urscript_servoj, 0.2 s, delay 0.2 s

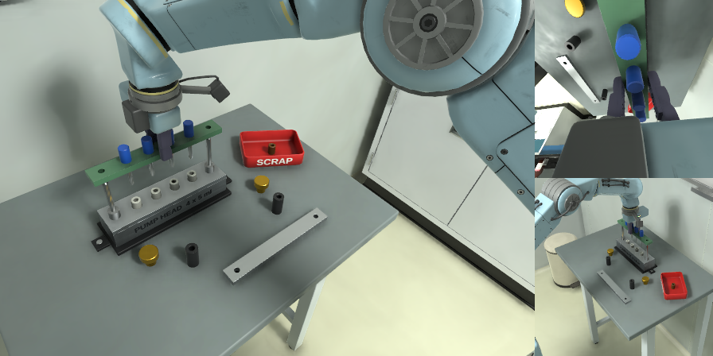R joints -8 55 9 59 -30 78 -95, 711 143 150, 0 0 -100, 100 0 0, 29. Torso joints 529. Camera 297 335 527, 50 -52 -69, -65 -75 8
servoj([-0.1479, 0.9668, 0.1542, 1.0335, -0.5238, 1.3580, -1.6631])
rq_move(152)
set_torso([0.529])

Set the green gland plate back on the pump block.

servoj([-0.1473, 0.9731, 0.1551, 1.0403, -0.5201, 1.3402, -1.6551])
rq_move(255)
